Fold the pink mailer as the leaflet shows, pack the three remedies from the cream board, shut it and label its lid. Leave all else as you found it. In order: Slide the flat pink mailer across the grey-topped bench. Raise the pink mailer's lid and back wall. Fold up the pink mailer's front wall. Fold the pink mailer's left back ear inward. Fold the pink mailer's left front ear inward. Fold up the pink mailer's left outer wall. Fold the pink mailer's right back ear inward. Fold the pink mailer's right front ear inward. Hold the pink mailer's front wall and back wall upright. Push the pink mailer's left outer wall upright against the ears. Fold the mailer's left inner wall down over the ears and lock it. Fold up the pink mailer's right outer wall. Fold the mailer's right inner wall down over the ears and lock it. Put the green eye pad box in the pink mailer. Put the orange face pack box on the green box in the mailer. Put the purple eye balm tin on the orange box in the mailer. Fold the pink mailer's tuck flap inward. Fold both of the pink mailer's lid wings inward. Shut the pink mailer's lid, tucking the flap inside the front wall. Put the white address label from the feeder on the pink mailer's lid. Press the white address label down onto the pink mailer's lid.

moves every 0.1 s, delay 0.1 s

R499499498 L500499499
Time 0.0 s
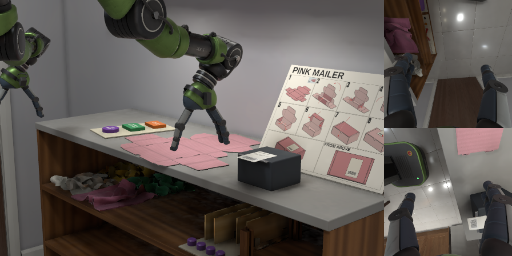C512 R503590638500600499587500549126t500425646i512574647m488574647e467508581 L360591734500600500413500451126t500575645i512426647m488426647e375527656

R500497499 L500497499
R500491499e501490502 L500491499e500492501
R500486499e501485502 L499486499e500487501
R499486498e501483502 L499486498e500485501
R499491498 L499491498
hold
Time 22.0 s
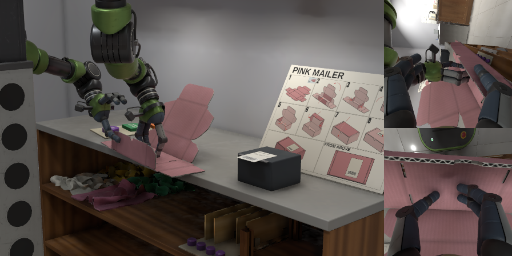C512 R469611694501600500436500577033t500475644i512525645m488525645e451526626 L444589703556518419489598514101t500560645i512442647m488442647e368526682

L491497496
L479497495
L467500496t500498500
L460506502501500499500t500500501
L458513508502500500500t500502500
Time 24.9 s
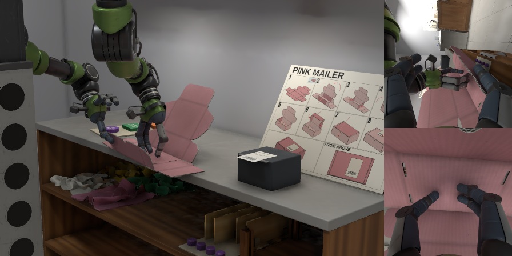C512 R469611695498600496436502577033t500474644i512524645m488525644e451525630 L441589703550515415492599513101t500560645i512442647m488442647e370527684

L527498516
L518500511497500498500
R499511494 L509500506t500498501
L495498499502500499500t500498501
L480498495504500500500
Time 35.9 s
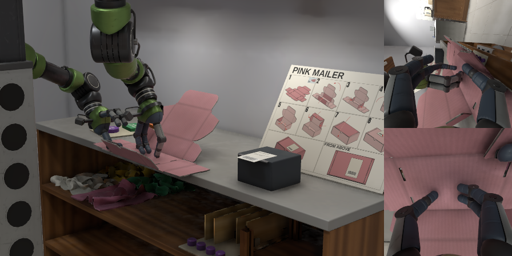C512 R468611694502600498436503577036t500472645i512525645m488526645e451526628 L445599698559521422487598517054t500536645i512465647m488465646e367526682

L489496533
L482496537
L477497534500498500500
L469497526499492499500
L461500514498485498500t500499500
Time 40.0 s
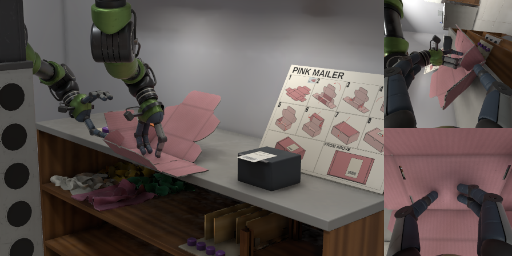C512 R469611694502600498437503577036t500472645i512525645m488525645e451526628 L431589712573515434489599510104t500560645i512439647m488439646e371525673

hold
hold
hold
R499496495 L503499498505503504500t500496500i500503500m500505500
R500482494501500501500t500497501i500504502m500505502 L506498496511506509500t500488500i500511500m500512500
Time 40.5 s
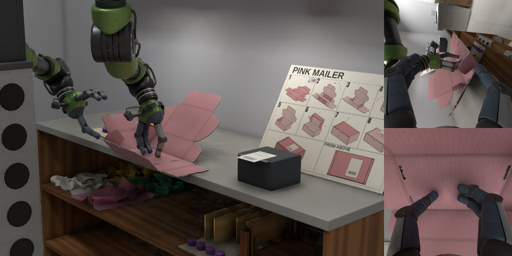C512 R469611694502600498436503577036t500472645i512525645m488525645e451526628 L428588710572521434485598514105t500562646i512439647m488439646e370524669

R506469486510500504500t500494500i500507501m500508501 L511496493518509515500t500488500m500512500
R512459478520501508500t500492500i500508501m500508501 L514495490523511519500t500488500i500511500m500512500
R516461468529501512500i500507500 L517494488526512522500t500488500i500511500m500512500
R519465463534501513500m500504500 L522493488527512523500t500488500i500511500m500512500
R521471463535501513500 L531492488528509522500t500495500i500510500m500505500
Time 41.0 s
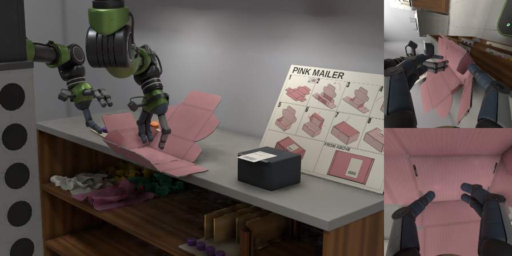C512 R471601689495599514437486577052t500465646i512534647m488534647e450528611 L431588708557549434469587538076t500547646i512453647m488454646e360522668

R522476465535500513500 L540491489528506520500t500495500i500505500m500505500
R525484467533499512500 L546492489527504518500t500498500i500501500m500501500
R528492469531497510500 L549494490526502516500t500491499i500504499m500506500
R532499469529496508500 L548499489525500516500t500498500i500502500m500502500
R535505469528495507500 L543508489525499516500t500501500m500501500
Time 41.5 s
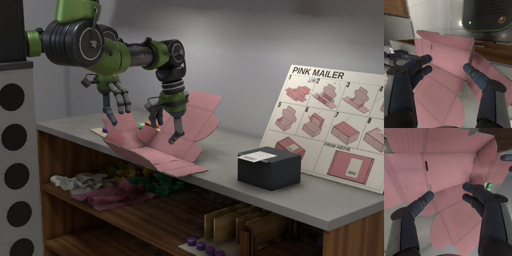C512 R480592676476579556444441559055t500464646i512536647m488536647e432523588 L446586704532584456453554569059t500538645i512461647m488462647e356525686

R538509469528495506500 L538516489524499517500
R543515477530493507500 L533528489524500518500t500502500
R549522490532492507500 L530540488524500519500
R548525503530491507500 L523548490520500516500
R542523512525492505500 L514552493513500511500
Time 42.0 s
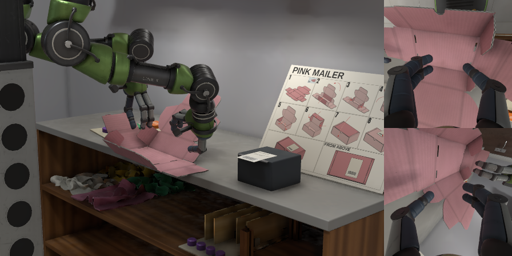C512 R495595667462547580449418524055t500464646i512536647m488536647e429525605 L460594701510599488444515581058t500538645i512463647m488463646e379527694

R529516513517494503500 L506545497
R514509509 L500533499
L497520500
L496512500
L497507500
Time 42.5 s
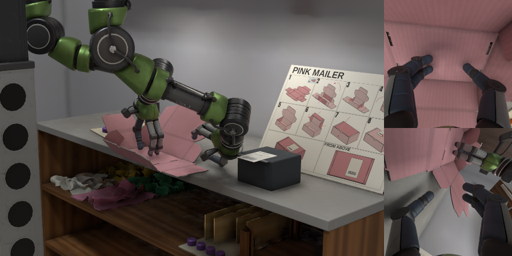C512 R507601671454525585452412500055t500464646i512536647m488536647e450527611 L465610699500600500443500582058t500538645i512463647m488463646e393526692

hold
hold
hold
hold
hold
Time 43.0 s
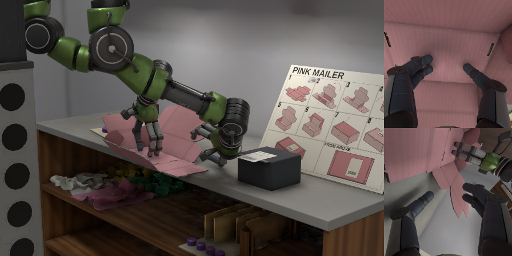C512 R506601671454525585452412500055t500464646i512536647m488536647e451527611 L464611699500600500443500582058t500538645i512463646m488464646e393526692

hold
hold
R499500501 Lt500500501m500499501
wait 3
R501500507
R503500513
R505500518
R504499519 Lm500498500
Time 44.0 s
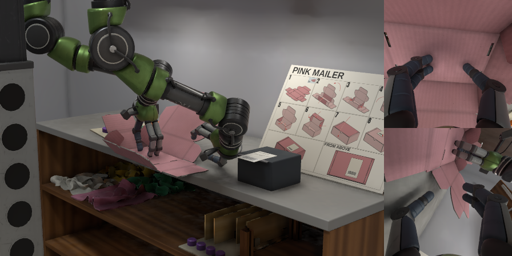C512 R507602672454525585452412500055t500464646i512536647m488536647e451527611 L464611699500600500443500582058t500538646i512463647m488463647e393526692

R497499518
R488499516
R478499507500500500500 Lm500498501
R471498498
R467496492
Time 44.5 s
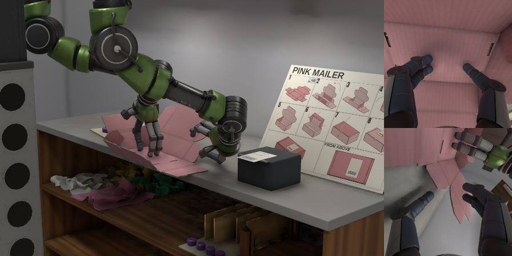C512 R505602679454525585452412500055t500464646i512536647m488536647e451527611 L464611699500600500443500582058t500538646i512463646m488463646e393526692

R465495490501499501500
R464493494
R464493501502499501500
R466494511502499501500
R470496520502499501500
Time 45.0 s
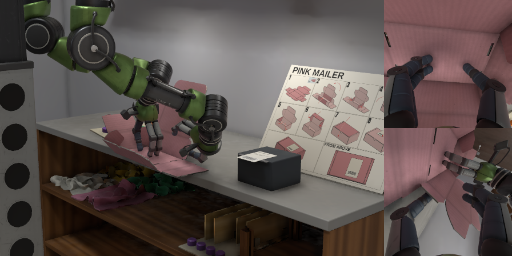C512 R492600677453524585452412499056t500463646i512536647m488536647e438527607 L464611699500600500443500582058t500538646i512463647m488463647e393526692

R479500528
R487503532
R496504528501500501500t500501500
R500504519
R500500503
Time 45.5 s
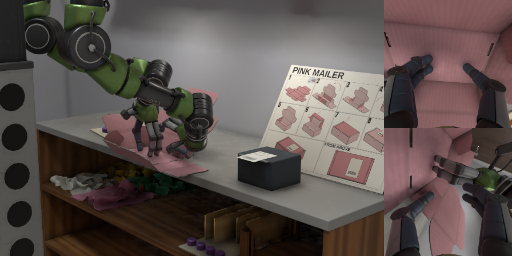C512 R484599686452523585453412497055t500464645i512536647m488536647e437526604 L464611699501600500443500582058t500538646i512463647m488463647e393526692

R499497488 Lt500501500m500497500
R507495470t500499500
R517495456499500501500
R519496447497500504500
R512498445494499509500
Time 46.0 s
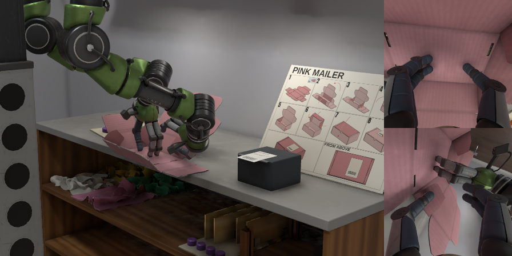C512 R486599681452522585454411497055t500464645i512536647m488536647e436526605 L464611699501600500443500582058t500538645i512463646m488463646e393526692

R499501448491499514500
R487502452488499517500
R480503456486500519500
R475503458486500519500
R467504459488499516500 Lm500498501
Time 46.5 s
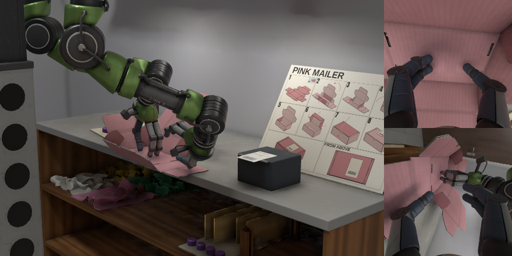C512 R485599658448524582473404510055t500464645i512536647m488536647e434526610 L464611699500600500443500582058t500538645i512463646m488463646e393526692

R458506462491499512500
R455509475495499508500
R458511491497499504500
R468508506 Li500500501
R479503516
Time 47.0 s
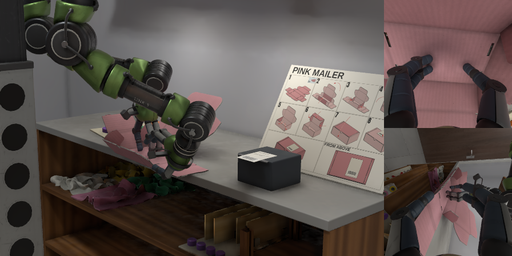C512 R471602648445524580486403519055t500464645i512536647m488536647e427525613 L464611699501600500443501582058t500538645i512463646m488463647e393526692

R493495521
R504490524
R513489526
R517491528
R513493531
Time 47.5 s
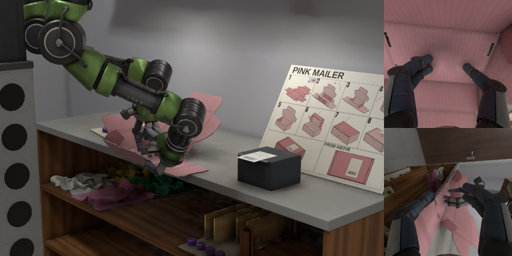C512 R468601655444525579486403520055t500464645i512536647m488536647e424524609 L464611699501600500443501582058t500538645i512463647m488463647e393526692

R507493534 Lt500501501
R497494534
R488496532
R479500526 Lm500498500
R474503520
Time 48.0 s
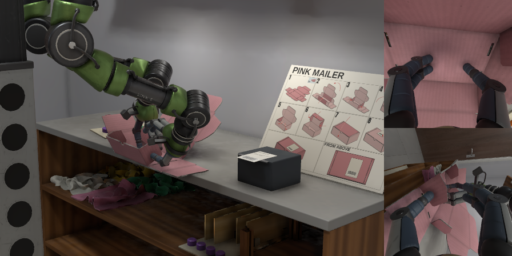C512 R470598668444525579486403520056t500463645i512536647m488536647e428525603 L464611699500600500443500582058t500538646i512463647m488463647e393526692

R475504512
R482503506
R495501502 Lm500499500
R507498498
R520496489
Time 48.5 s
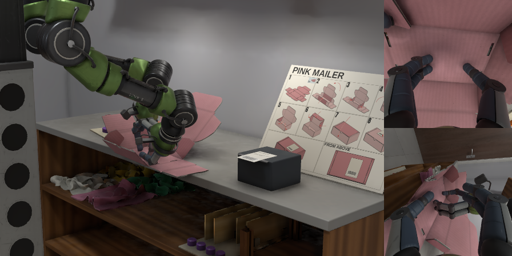C512 R462599673444525579486403520055t500464645i512536647m488536647e426524598 L464611699500600500443500582058t500538646i512463647m488462647e393526692

R528495480
R529495472
R527496470499501502500
R524498474492507511500 Li500499500m500501500
R523501481484515522500 Lt500501500
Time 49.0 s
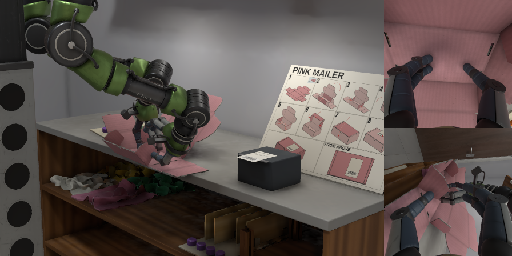C512 R472597666444524580486403520055t500464645i512536647m488536647e428525605 L464611699500600500443500582058t500538646i512463647m488462647e393526692

R522502487478520530500
R521504491475523533500
R519507495474523534500
R516510498473524535500
R513513502474524535500 Lt500501500
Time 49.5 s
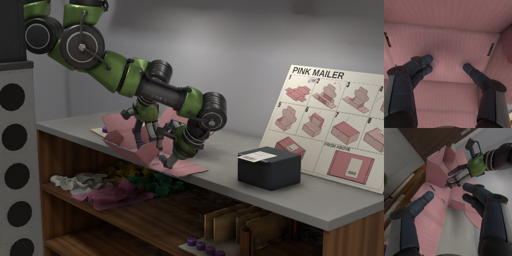C512 R481598660456528586529415543055t500464645i512536647m488536647e436526609 L464611699500600500443500582058t500538645i512463646m488462646e393526692

R511515505474524535500 Lt500499500
R510516507474524535500 Lt500499500
R510516507474523534500 Lt500499500m500501500
R509513506478520530500
R507511505482516523500 Lm500502501
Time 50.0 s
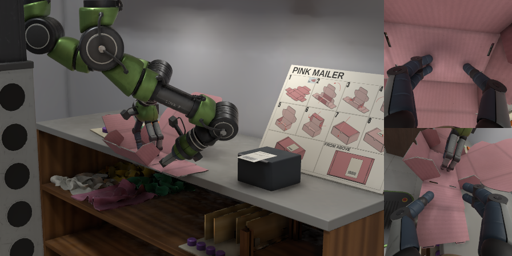C512 R486605661469541586578459548055t500464645i512536647m488536647e446527610 L464611699501600500443501582059t500538645i512463646m488462646e393526692

R503506503489510515500 Lt500500501
R501503502 Li500499501
hold
hold
Lm500503500
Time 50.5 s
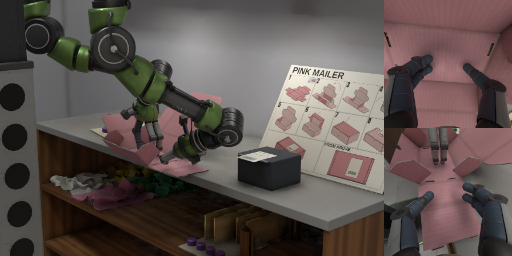C512 R488608662471548583590485540055t500464645i512536647m488536647e451527611 L464611699501600500443501582058t500538646i512463647m488462647e393526692

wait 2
Rt500499500
Rt500489501i500510501m500510501
Rt500470499i500531499m500531499
Rt500450491i500551491m500551491 Lm500503500
Rt500446482i500551485m500551485
Ri500540482m500540482 Lt500499500i500498500
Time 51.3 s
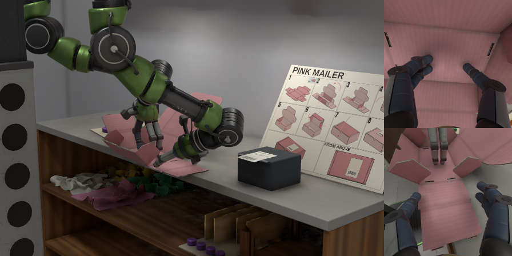C512 R488608663471548583590485540126t500427643i512572645m488572645e452527611 L464611699500600500443500582058t500538646i512463647m488462647e393526692

Rt500479487
Lm500504500
hold
R499501501
R496506506499499500500i500501499m500501499 L498507500502500501500
